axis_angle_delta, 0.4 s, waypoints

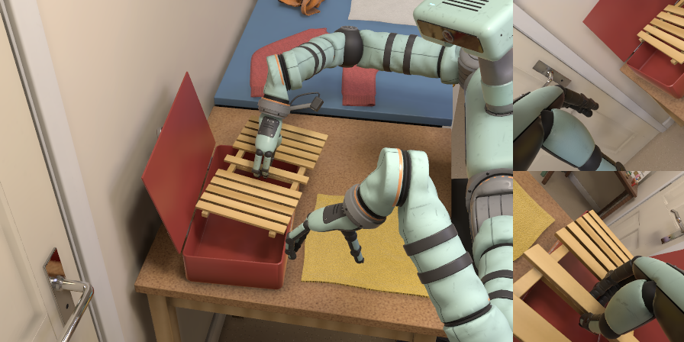R 547 54 113, 11 -2 -99, 16 99 0, 15, tips 11 24 104, 17 52 105, 3 53 105. L 381 392 250, 0 0 -100, -100 0 0, 81, tips 13 10 103, 18 -89 104, 3 -90 105. Base. Camera 303 1125 1039, 18 -74 -65, -98 -21 -4

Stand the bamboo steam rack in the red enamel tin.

right position: 2.9 4.9 0.1; rotation: 0.00 -0.16 0.99 12.1; gripper: 0.0; thumb: 0.1 0.9 -0.2; index: 0.0 -0.6 -0.2; middle: 0.0 -0.2 -0.1
left position: 0.0 0.0 0.0; rotation: -0.93 -0.07 -0.35 0.1
